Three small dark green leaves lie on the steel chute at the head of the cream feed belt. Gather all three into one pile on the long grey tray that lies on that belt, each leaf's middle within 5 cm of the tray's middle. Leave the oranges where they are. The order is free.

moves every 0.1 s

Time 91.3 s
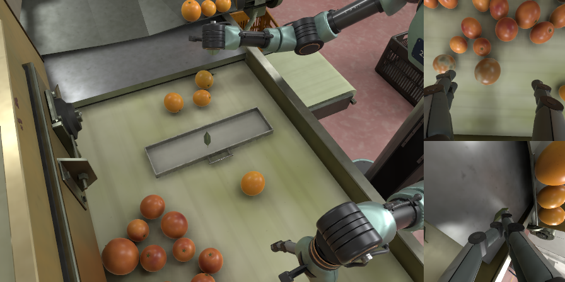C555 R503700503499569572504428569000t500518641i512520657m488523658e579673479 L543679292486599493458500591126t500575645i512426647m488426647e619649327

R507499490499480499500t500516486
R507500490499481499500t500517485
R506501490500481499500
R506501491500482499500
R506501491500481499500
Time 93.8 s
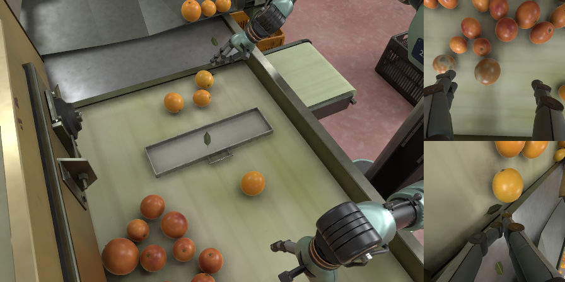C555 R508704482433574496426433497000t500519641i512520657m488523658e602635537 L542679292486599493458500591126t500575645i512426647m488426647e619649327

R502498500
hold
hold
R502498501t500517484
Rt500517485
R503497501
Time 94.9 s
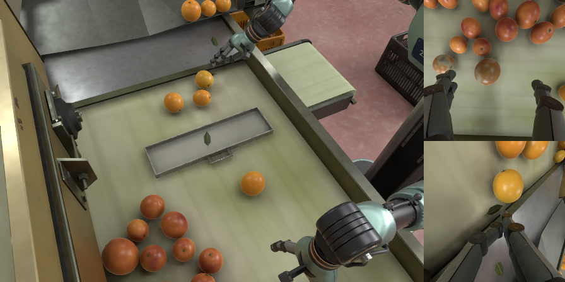C555 R508705482433574495426433496000t500519641i512520657m488523658e602633537 L542679292486599493458500591126t500575645i512426647m488426647e619649327

R500511498496491499500t500516486
R500514498495489499500t500517485
R499513498495490499500
R499511499496491499500
R499508498497493500500
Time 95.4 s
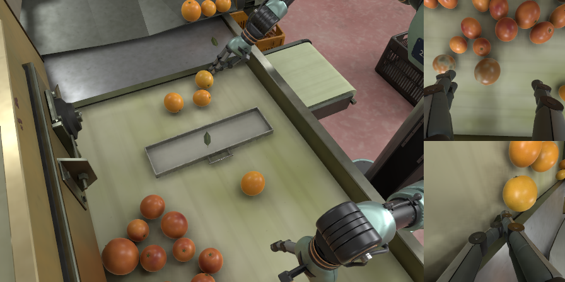C555 R507712481437575478426434488000t500519641i512520657m488523658e604638537 L542678292486599493458500591126t500575645i512426647m488426647e619649327

R499507499498495500500t500517484
R499506499498497500500t500517485
R499506499499497500500
R500504499499497500500t500516486
R501502500
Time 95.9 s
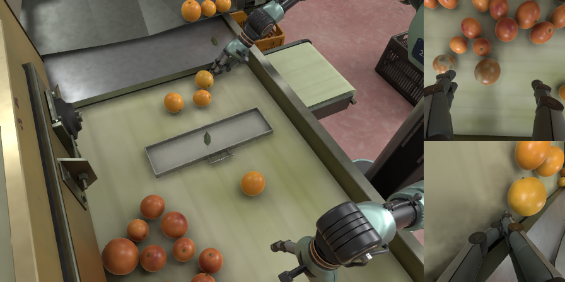C555 R506715480439574472426434486000t500519641i512520657m488523658e607646535 L542679292486599493458500591126t500575645i512426647m488426647e619649327

Rt500516487
Rt500517487
Rt500516488
Rt500516487
R501500500500501500500t500516486
R501501499t500516487
Rt500514488
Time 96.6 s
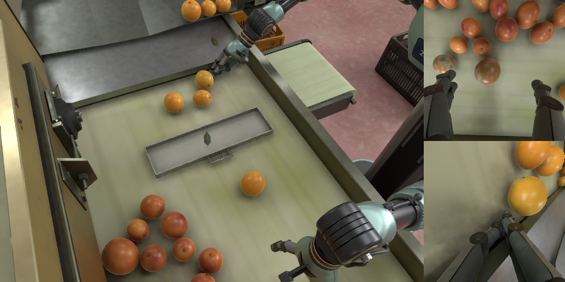C555 R506716480438574472427434486000t500519642i512520657m488524658e607648535 L543678292486599493458500591126t500575645i512426647m488426647e619649327

R503499500500502499500t500516487
R507499499500507498500
R510500497500512497500t500514488
R511499496500515496500t500515488
R511499496500515496500m500492499
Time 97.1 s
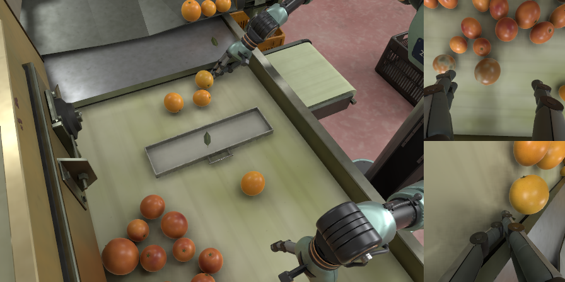C555 R508715479437576481423436496000t500519642i512520657m488525658e608650534 L543678292486599493458500591126t500575645i512426647m488426647e619649327

R510500496501515496500t500518486i500494498m500490499
R510500495501514497500t500514489m500492499
R511500493500513498500t500516487m500490499
R512500491500512498500m500488499
R512500489500510498500t500514488m500486498
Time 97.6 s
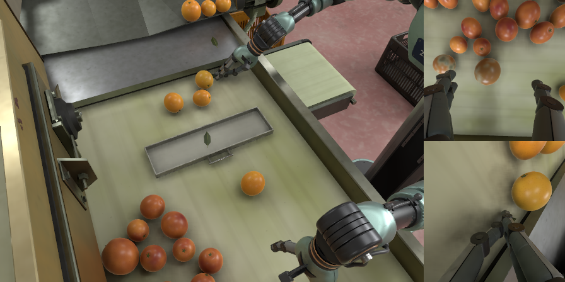C555 R513715476438578496422439514000t500519642i512520657m488524658e611661529 L543679292486599493458500591126t500575645i512426647m488426647e619649327

R511501488500508499500t500515487
R511501488500507499500m500486498
R511501489499507499500t500517485m500484497
R511501489499507499500t500514489m500482497
R511501488500507500500t500515488i500494498m500480496
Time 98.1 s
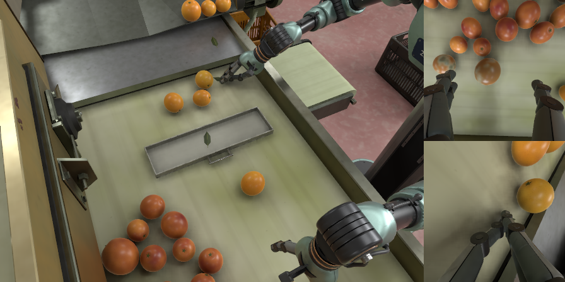C555 R518715471438578503424439524000t500520641i512520657m488522658e615673520 L543679292486599493458500591126t500575645i512426647m488426647e619649327

R511501488500507499500i500494498m500478496
R511501488500507499500t500516488i500494497m500476495
R511501488500507499500t500515489i500494498m500475495
R511501488500507499500t500514489m500487498
R510500488499507499500i500495499m500493499
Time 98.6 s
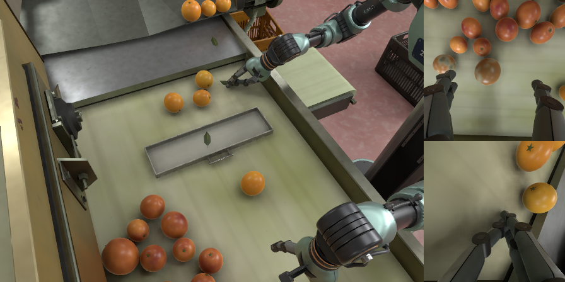C555 R523715465439578511427439532000t500521642i512519656m488522658e620685506 L543679292486599493458500591126t500575645i512426647m488426647e619649327

R509500490499507500500t500512490i500492499m500494499
R506500494t500513488i500495500m500495500
Rt500515485i500493499
Rt500512489i500494500m500493499
Rt500513488m500494500
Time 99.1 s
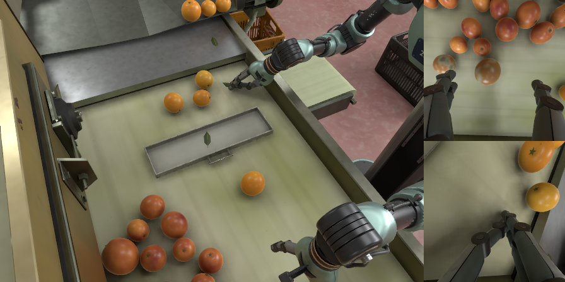C555 R525715462440579514430439537000t500522640i512521657m488525658e622689499 L543678292486599493458500591126t500575645i512426647m488426647e619649327

R501498500m500494500
R501495500t500512489i500497500m500493499
R500491500500501500500t500511490i500495500m500495500
R499485500498503499500t500513489m500494500
R498482501495506498500t500515487
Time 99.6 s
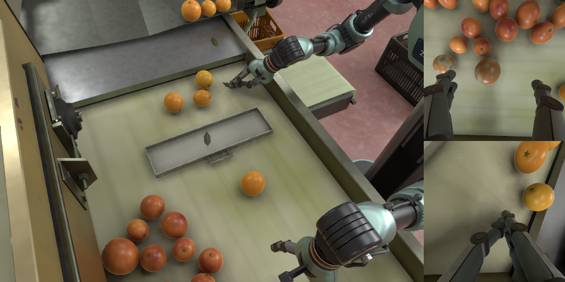C555 R525712462440579514430440539000t500521641i512521658m488524658e620689500 L543679292486599493458500591126t500575645i512426647m488426647e619649327

R496483501492510497500t500513488i500498500
R494487502490514496500t500516485i500499500m500497500
R494489502490516495500t500512489i500496500m500495500
R494488502490516495500t500514488i500496500m500495500
R495487502491516495500t500511491i500495499m500496500
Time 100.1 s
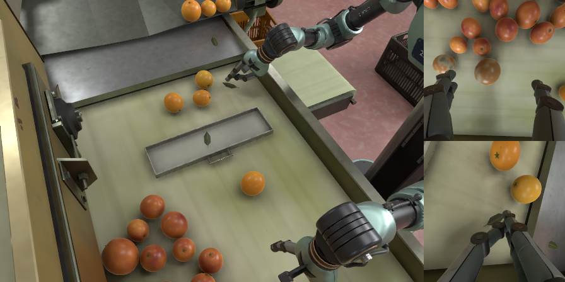C555 R522706463450585514438453563000t500521640i512523658m488525658e609685501 L542679292486599493458500591126t500575645i512426647m488426647e619649327

R496486503491516495500t500513489m500496500
R497485503491516495500t500514489i500495499
R497486503492515496500t500514490i500495498
R499491502t500512491m500497500
Rt500513490m500496500
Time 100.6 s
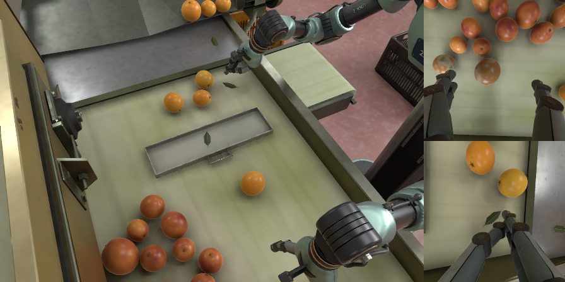C555 R520700464459590513453467582000t500523640i512521657m488526658e600681501 L542679292486599493458500591126t500575645i512426647m488426647e619649327

R501499500500500500500t500513489i500497499
R501499500t500511491i500496499m500494499
Rt500509492i500497500m500497499
Rt500495501i500506501m500509500
Rt500462514i500522501m500523499
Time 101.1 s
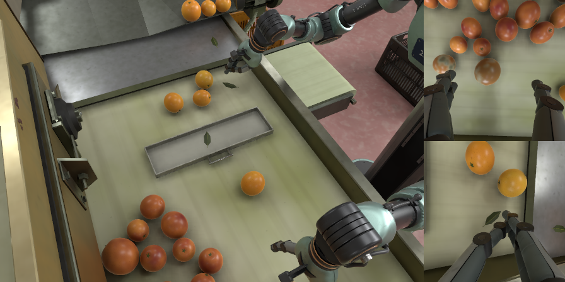C555 R520700464460591513453467582000t500523640i512523657m488527658e600680501 L542679292486599493458500591126t500575645i512426647m488426647e619649327

Rt500427514i500544494m500545491
Rt500409503i500544492m500542489
Ri500534490m500528492
Rt500465491m500516494
Rt500486494m500509496
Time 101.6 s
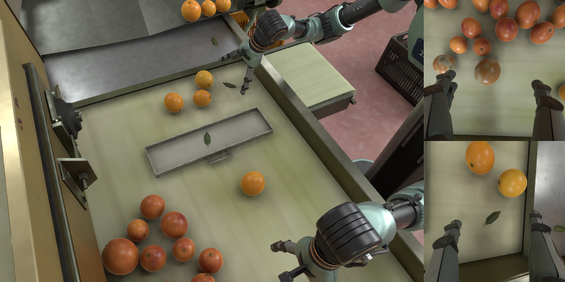C555 R520700464460591513453467582126t500428648i512571650m488572649e600680501 L542679292486599493458500591126t500575645i512426647m488426647e619649327

Ri500505497m500507496
R501499501499501500500t500503499i500496498m500495498
R500501501498505499500t500512500i500490498m500487499
R499503502497508498500i500490498
R499504501496509497500t500510499m500494498
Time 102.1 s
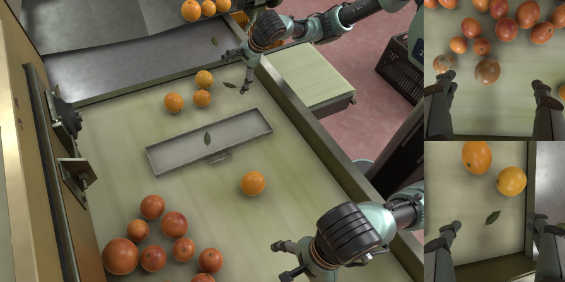C555 R519701464462591513458470586112t500434646i512563648m488563648e600680500 L543678292486599493458500591126t500575645i512426647m488426647e619649327

R499504502496509497500t500507500i500493499m500492499
R499504502496509497500t500506499i500491499m500490499
R500503502496509498500t500506500i500490499m500489500
R500503502496509498500t500507500i500489500m500488500
R500503502496509497500t500507500i500488497m500487496
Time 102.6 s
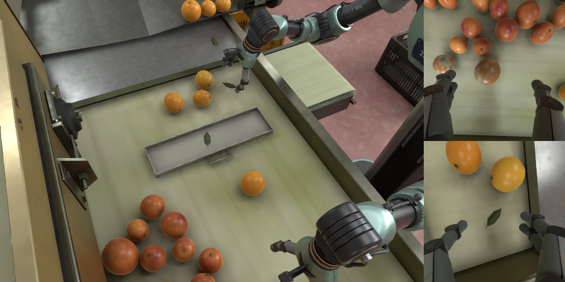C555 R519703465468594512471478593089t500444645i512551647m488550647e598680500 L542679292486599493458500591126t500575645i512426647m488426647e619649327

R499503502496510497500t500507500i500488494m500488493
R499502502496510497500t500507500i500487488m500487485
R500502501496509497500t500508498i500488487m500488488
R500502502496509497500t500509494i500489490m500489491
R500503502497509497500t500509491i500491495m500497497
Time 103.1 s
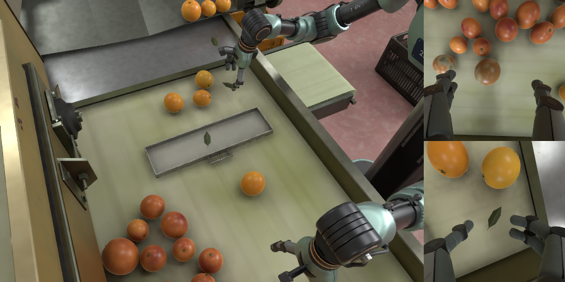C555 R518705466476596510486486598057t500456643i512531632m488530632e595678499 L542679292486599493458500591126t500575645i512426647m488426647e619649327

R500503502497510498500t500511487i500498498m500497499
R500502501497510498500t500511489i500497499m500497500
R500502501497509497500t500509493i500498500
R500502501497509497500t500507497
R500502501497510497500t500496504i500498499m500498499
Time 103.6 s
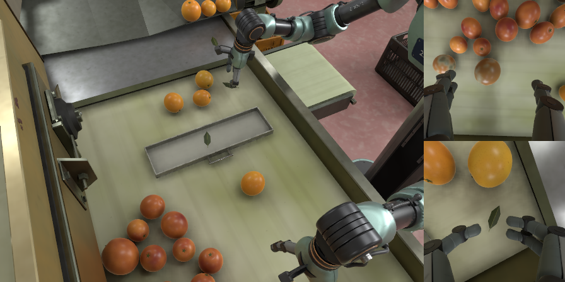C555 R517707467482598508503492600037t500472629i512526631m488526631e593678498 L542679292486599493458500591126t500575645i512426647m488426647e619649327

R500501501497510497500t500493504i500499500m500499500
R501501501497509497500t500502499
R501502501497509497500t500508496i500499500m500499500
R501501501497510497500t500502497i500501500m500501500
R500501501497510497500t500502499
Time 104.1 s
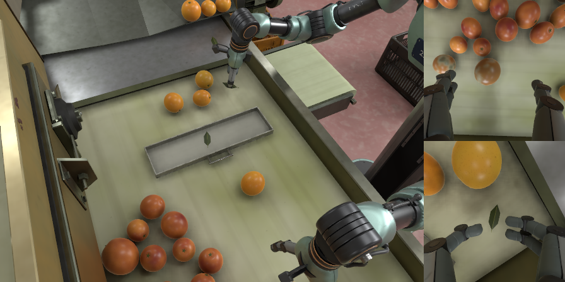C555 R517708467488599506518496598034t500473630i512525630m488524630e591677497 L542679292486599493458500591126t500575645i512426647m488426647e619649327

R500501501497509497500i500501500m500501500
R501501501497509497500
R501501501498510497500
R501500501498510497500
R501500500498509496500
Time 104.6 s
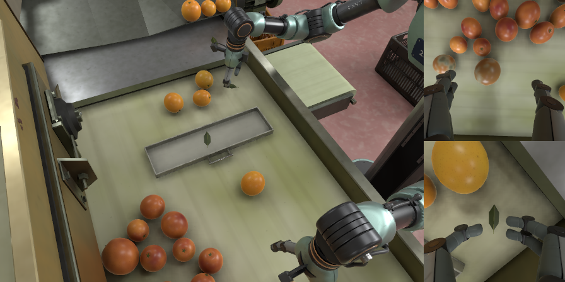C555 R517710468495600502536500593035t500473629i512526630m488525631e590675497 L542679292486599493458500591126t500575645i512426647m488426647e619649327

R501500500498509496500
R501501500498508497500
R501500500499505499500
hold
hold
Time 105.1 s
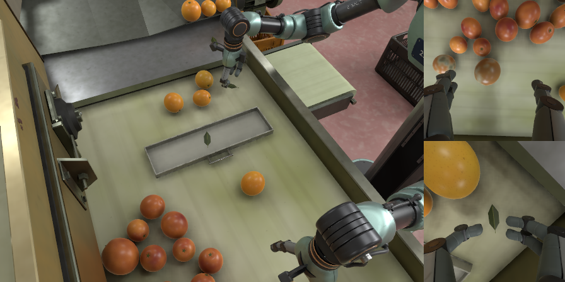C555 R517710468500600500546500589035t500473629i512526630m488525631e588675496 L542678292486599493458500591126t500575645i512426647m488426647e619649327

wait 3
R501499499
hold
hold
R500507500500498500500
R499514500500496500500
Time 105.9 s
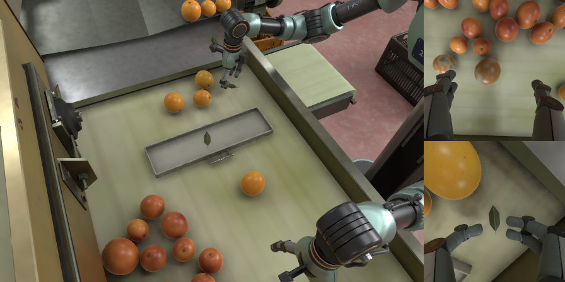C555 R517712467500600500545500590035t500473629i512526630m488525631e588675496 L542679292486599493458500591126t500575645i512426647m488426647e619649327

R500516500
R500513500500498500500
R501509500
R501506500
hold
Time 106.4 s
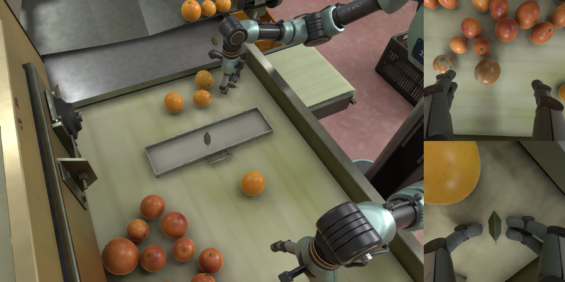C555 R516718468500600500542500591035t500473629i512525630m488525630e590677494 L543678292486599493458500591126t500575645i512426647m488426647e619649327

hold
hold
Ri500500501
R502501499m500500501
hold
R502502499
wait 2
Rt500504501i500496501m500496501
R501503500t500505500i500495500
Rm500495500
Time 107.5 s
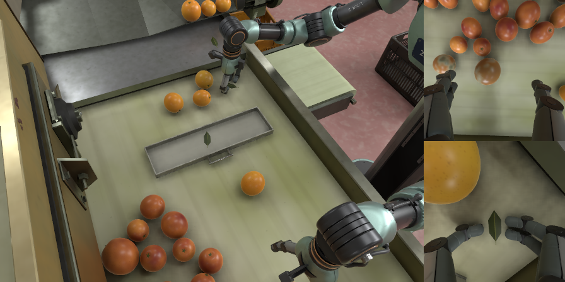C555 R516718467500600500542500591030t500476629i512523630m488523630e590677494 L543678292486599493458500591126t500575645i512426647m488426647e619649327

R501502500t500503500i500495500m500495500
Ri500495500
Rt500502501m500496501
R502502500t500503501i500496501m500496501
Ri500496501m500496501
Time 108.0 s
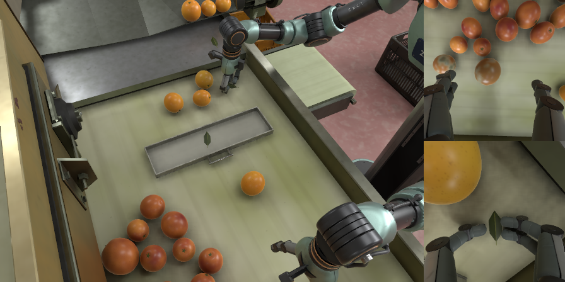C555 R516718467500600500542500591021t500480629i512517630m488518630e590677494 L543679292486599493458500591126t500575645i512426647m488426647e619649327

R502503501t500504500i500496500m500495500
Rt500504500i500495500m500495500
Rt500504500i500495500m500495500
Rt500499500i500499500m500500501
R501503500t500502498i500498499m500499499
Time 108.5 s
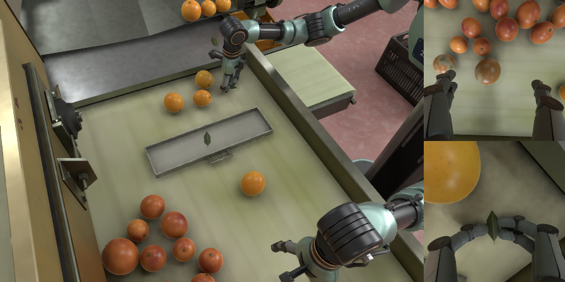C555 R516718467500600500542500591015t500482629i512513631m488514630e590677494 L543679292486599493458500591126t500575645i512426647m488426647e619649327

Rt500505497i500497498m500497498
R501502500i500496498
Rt500506498m500495499
hold
Ri500495499
hold
R501499500
R501498500
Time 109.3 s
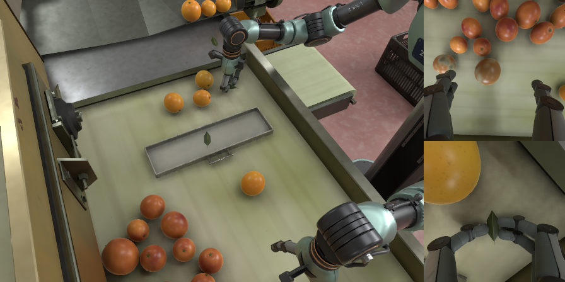C555 R516718467500600500542500591014t500482629i512513631m488513631e589677494 L543679292486599493458500591126t500575645i512426647m488426647e619649327

R501497500t500505498i500496498m500496498
R502494500
R501489500m500497498
R497478498499500502500m500496499
R491467495497501504500i500498500m500498500
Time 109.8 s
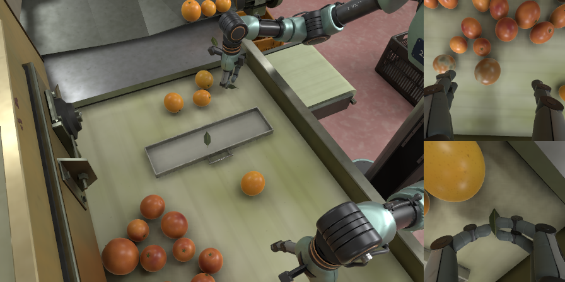C555 R515712467498600499542502591006t500487627i512510629m488510629e588676495 L542678292486599493458500591126t500575645i512426647m488426647e619649327

R486461491496503505500t500502500i500498500m500498500
R487468490497504504500t500503502i500497502m500497501
R494483494t500503502m500497501
R499495498t500504501i500497501m500497501
Rt500504500i500497500m500496500
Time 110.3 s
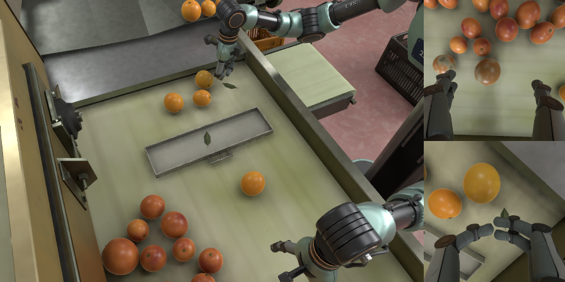C555 R511702464494600496546506589000t500491629i512506631m488506630e584672493 L542679292486599493458500591126t500575645i512426647m488426647e619649327

Rt500504500i500497500m500497500
R505503502501500499500i500499500m500499500
R513517507503498496500t500495501i500506501m500506501
R519527510504497494500t500486501i500515501m500515501
R514520507t500481500i500519500m500519500
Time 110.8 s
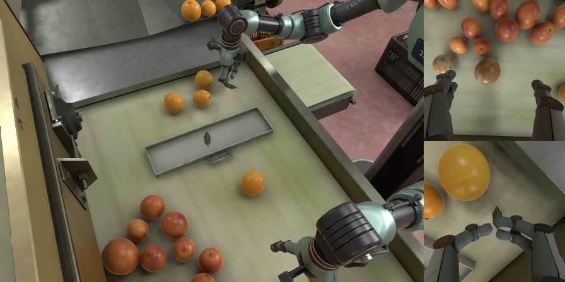C555 R516709467500600500543500590011t500485630i512513631m488513631e586674494 L542679292486599493458500591126t500575645i512426647m488426647e619649327

Rm500515500
R502499500i500509499
Rm500504500
hold
hold
R501506500
